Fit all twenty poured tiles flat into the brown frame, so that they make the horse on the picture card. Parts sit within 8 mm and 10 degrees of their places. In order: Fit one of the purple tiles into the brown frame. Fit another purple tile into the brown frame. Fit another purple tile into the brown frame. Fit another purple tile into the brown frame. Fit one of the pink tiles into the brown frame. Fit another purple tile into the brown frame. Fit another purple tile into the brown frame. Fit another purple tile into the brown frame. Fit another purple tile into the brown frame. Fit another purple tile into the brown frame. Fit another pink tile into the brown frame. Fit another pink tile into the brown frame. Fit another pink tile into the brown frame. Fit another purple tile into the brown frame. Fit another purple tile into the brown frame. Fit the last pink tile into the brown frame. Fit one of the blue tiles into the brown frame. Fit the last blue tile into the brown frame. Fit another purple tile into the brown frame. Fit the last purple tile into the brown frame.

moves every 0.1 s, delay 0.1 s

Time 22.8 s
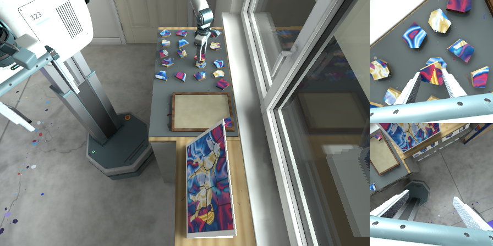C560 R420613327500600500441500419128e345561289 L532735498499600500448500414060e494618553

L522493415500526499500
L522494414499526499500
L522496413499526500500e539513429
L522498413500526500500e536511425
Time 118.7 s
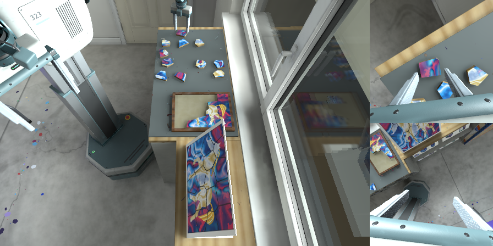C560 R420613327500600500441500419128e345561289 L499740574500600500593500464074e451604583

hold
hold
hold
hold
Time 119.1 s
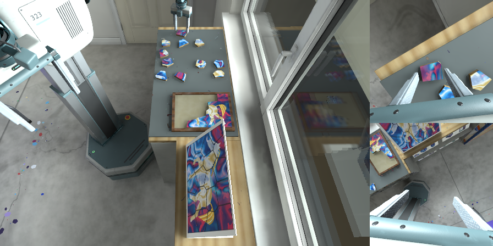C560 R420613327500600500441500419128e345561289 L499741575500600500593500464074e452604583

hold
L498499499
L498499498
hold
hold
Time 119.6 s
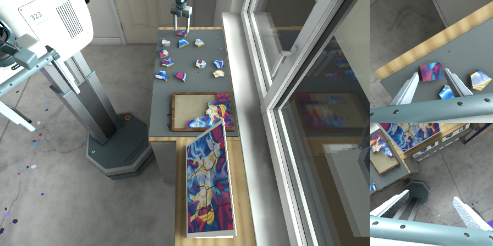C560 R420613327500600500441500419128e345561289 L499742574500600500593500464074e452604583

hold
hold
L500505501500499500500
L500511502
L501513502e517503493
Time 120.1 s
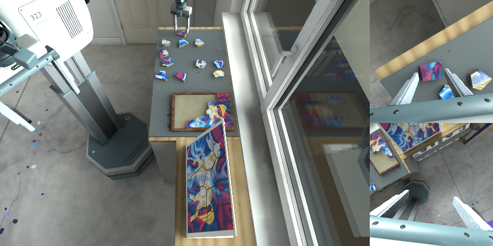C560 R420613327500600500441500419128e345561289 L499742574500600500593500464074e452604583

L500511501e517502493
Le512500495
L498502500500500499460
L499500500500500499460
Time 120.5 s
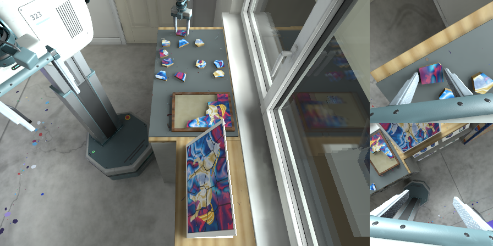C560 R420613327500600500441500419128e345560289 L500746575499600500594501465074e457605581

L499499500500500499460
L499499500500500500490
L499498500500500500490
L499492499500501500490
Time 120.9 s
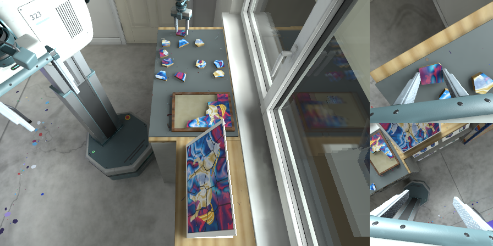C560 R420613327500600500441500419128e345560289 L500746575500600500594500465064e457605581

L500484495500502500500
L504475481500510500500
L509471463500520500500
L516475443500531500500
